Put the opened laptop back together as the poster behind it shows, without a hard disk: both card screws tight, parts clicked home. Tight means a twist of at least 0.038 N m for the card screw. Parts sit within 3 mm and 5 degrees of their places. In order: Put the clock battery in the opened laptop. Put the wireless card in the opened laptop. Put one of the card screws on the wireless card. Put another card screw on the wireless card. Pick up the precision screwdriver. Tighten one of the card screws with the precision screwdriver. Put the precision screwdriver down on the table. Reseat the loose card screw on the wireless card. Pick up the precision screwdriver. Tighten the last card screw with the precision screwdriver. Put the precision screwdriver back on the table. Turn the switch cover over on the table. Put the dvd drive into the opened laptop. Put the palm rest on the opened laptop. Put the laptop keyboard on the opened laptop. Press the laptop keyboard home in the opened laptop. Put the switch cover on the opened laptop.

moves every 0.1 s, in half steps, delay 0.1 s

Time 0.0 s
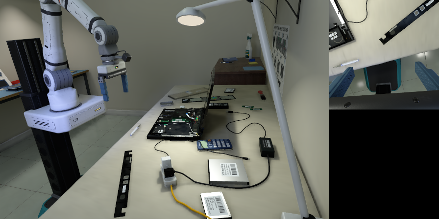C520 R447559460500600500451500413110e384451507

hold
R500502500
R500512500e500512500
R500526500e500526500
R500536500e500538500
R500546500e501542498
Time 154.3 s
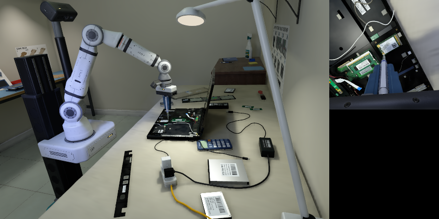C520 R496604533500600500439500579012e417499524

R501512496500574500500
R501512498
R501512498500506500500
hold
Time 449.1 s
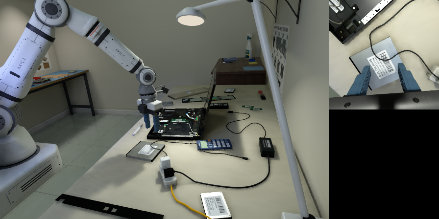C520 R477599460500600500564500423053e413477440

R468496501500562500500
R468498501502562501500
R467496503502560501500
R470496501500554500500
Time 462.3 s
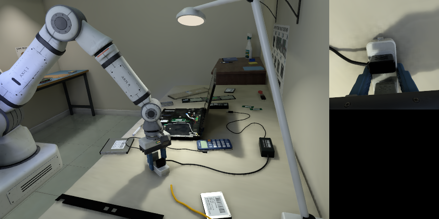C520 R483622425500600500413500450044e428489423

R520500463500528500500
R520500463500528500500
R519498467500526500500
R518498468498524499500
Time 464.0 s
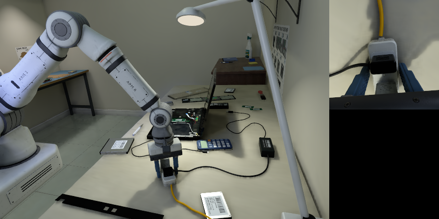C520 R491623412500600500402500481062e432493415

hold
hold
R500496500
R500484500
R500470500
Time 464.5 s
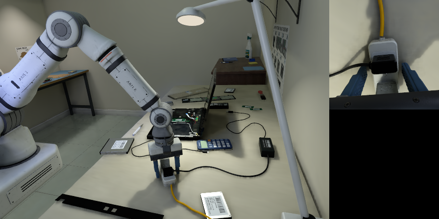C520 R491622412500600500402500481063e432493415

R500450500
R500434500
R500430500
R500434500
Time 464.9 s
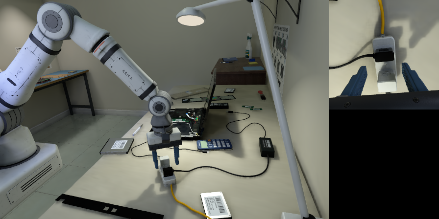C520 R491611412500600500402500481063e427487416

R500450500
R500466500
hold
R500496500
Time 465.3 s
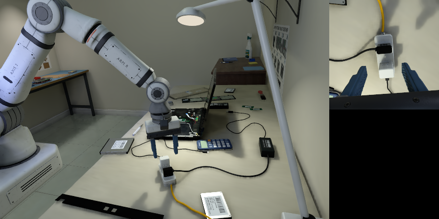C520 R492601412500600500402500481063e421482416

hold
hold
R510498502500494500468
R525496503500486500500
R547496507500474500500
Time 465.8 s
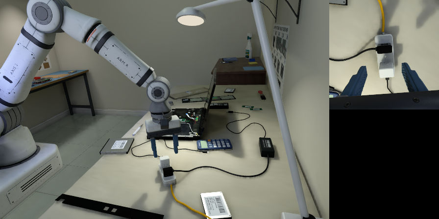C520 R492601412500600500402500480063e422482416

R565496510500462500500
R579498513500452500500
R587502514500446500500
R589508512500442500500
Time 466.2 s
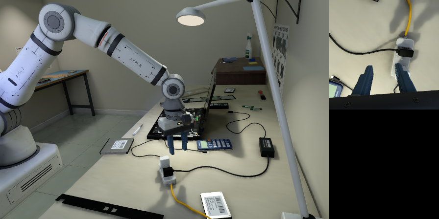C520 R505600414500600500411500455035e429489417

R589512512498444499500
R583520512499450497500
R573524510501458498500
R553524507501472498500
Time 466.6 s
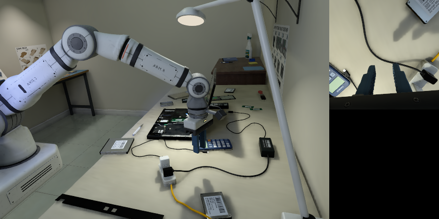C520 R524603417500600500436499423031e440505418

R533518504500484500500
R514510503500492500500
hold
hold
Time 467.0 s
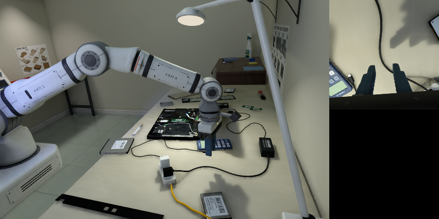C520 R532607418499600500448499414031e445515419

hold
R502506501
R504516501
R507534503
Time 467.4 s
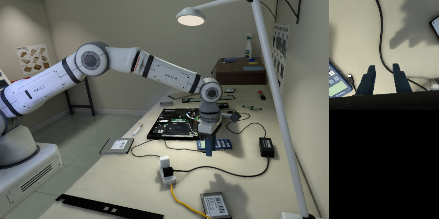C520 R532607418500600500448500414031e445516419

R509546504
R507556505
R505554504
R504544501
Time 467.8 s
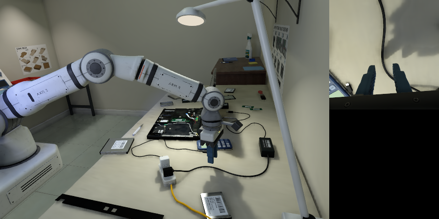C520 R534616419499600500448500414031e448522419

R502534501
R500520500
R500512500
hold
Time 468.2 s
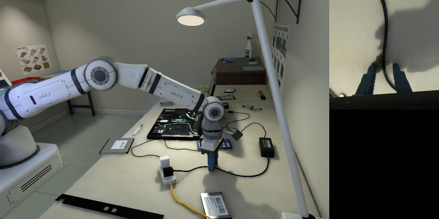C520 R534624419499600500448500414031e450527419

hold
hold
R500500500500500500497
hold
hold
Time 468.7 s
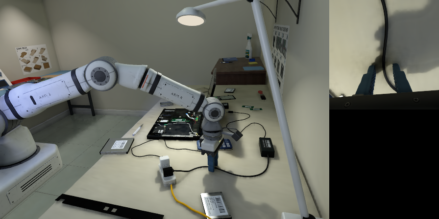C520 R534624419500600500448500414031e450527419

R501500498500500500497
hold
R500500500500500500497
hold
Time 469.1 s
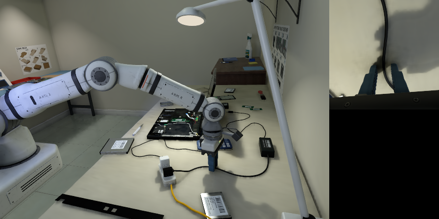C520 R534624419500600500448500414024e450527419

R500500500500500500497
hold
R500500500500500500497
hold
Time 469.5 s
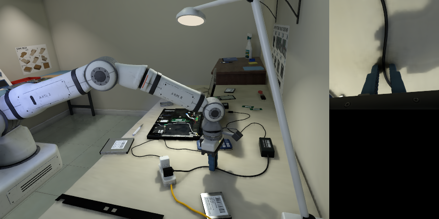C520 R534624419500600500448500414015e450527419

R500500500500500500497
hold
R500500500500500500497
hold
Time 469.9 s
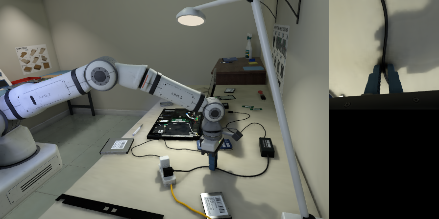C520 R534624419500600500448500414009e450527419

R500500500500500500497
hold
hold
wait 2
R499496497
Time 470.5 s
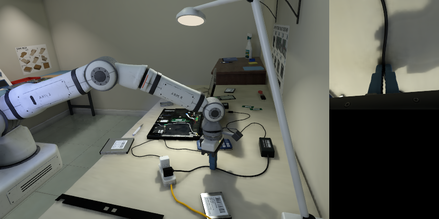C520 R534624419500600500448500414004e450527419

R500492494
R504488482500498500500
R507492471500496500500
R509496459500494500500
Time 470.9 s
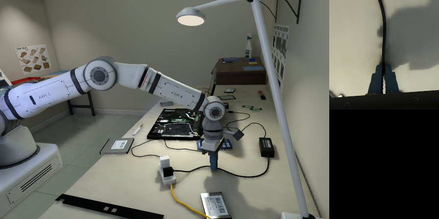C520 R535622415500600500450500414004e450527417

R511498455500492500500
R511498453500492500500
R509500452500492500500
R510500450500494500500
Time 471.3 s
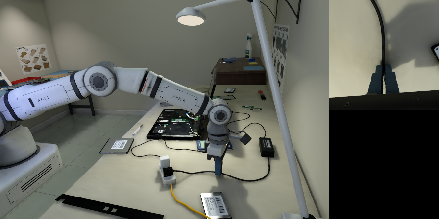C520 R537622405500600500455500411004e450531412

R512500451500494500500
R511502453500492500500
R510502457498492499500
R509504465
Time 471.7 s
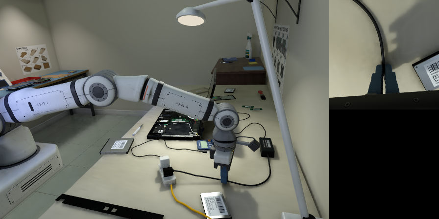C520 R539622396499600500459500409004e451536408

R508506473500498500500
R504510482
R503506493
R503502499
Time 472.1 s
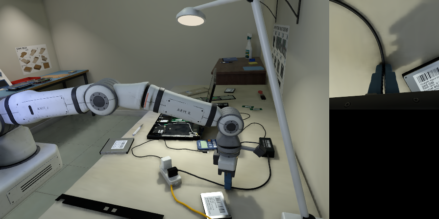C520 R540624391499600500460500408004e452542405

hold
hold
R500500500
R500500500501500498514
hold
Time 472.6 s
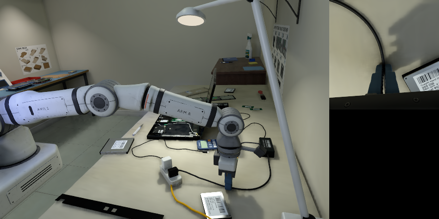C520 R541624391499600500460500408004e452543405

R500498500500500500500
R500500500
hold
hold
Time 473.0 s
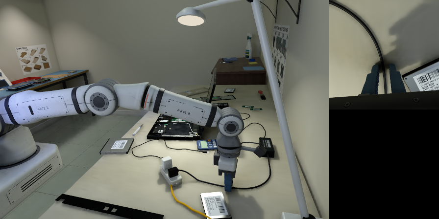C520 R541624391500600500460500408018e452543405

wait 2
R500494500
R497482501
R497470503
R494456511
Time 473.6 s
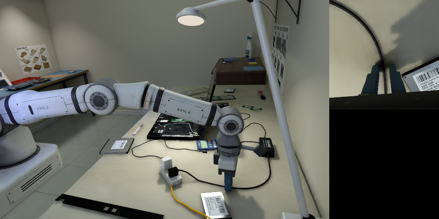C520 R540621391500600500460500408018e451539405

R490448522499500497505
R483448540496502494500
R476454559495502490500
R471466577494502487500
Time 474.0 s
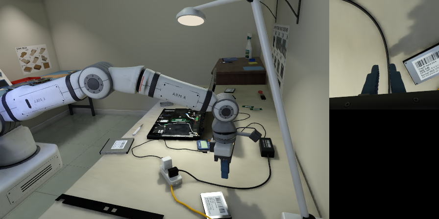C520 R538611398503600498460500409023e447521410

R468476586492504486497
R466484590493504485500
R466490590493504485500
R466494590493504485507
